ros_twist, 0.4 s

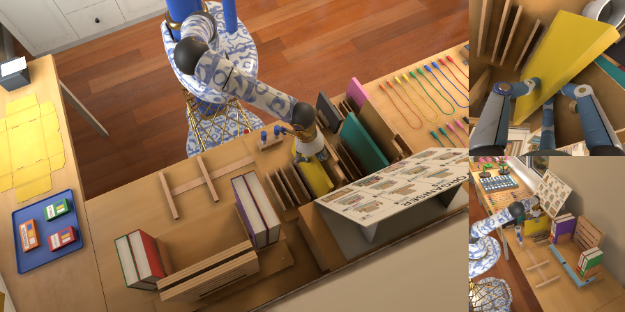R 594 169 160, 13 22 -97, -7 97 21, 10, tips 0 -19 145, 6 8 142, -7 7 142. Base. Camera 929 -170 1129, -42 9 -90, 39 92 -9

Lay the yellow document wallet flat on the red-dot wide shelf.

twist: {linear: {x: -0.023, y: -0.012, z: 0.073}, angular: {x: -0.23, y: 0.00, z: -0.03}}
gripper: {position: 0.000}
thumb: {thumb_x: 0.000, thumb_y: 0.007, thumb_z: -0.006}
index: {index_x: 0.006, index_y: -0.003, index_z: 0.006}
middle: {middle_x: -0.003, middle_y: -0.001, middle_z: 0.002}
cmd_vel: {linear: {x: 0.000, y: 0.000}, angular: {z: 0.000}}
